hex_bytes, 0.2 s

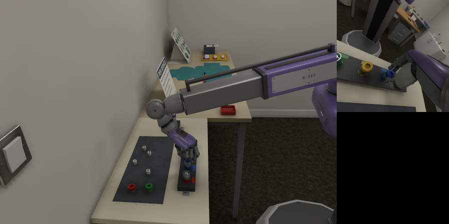R 38 606 787, 0 100 0, 92 0 -40, 23, tips 15 28 123, 24 65 123, 7 67 123, -9 32 78, -18 32 70. Base. Camera 671, -3 46 89, 100 6 0

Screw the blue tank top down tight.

800800800800800800CA28017E67F57F481A8067FF7C8800800800800800800800800800800
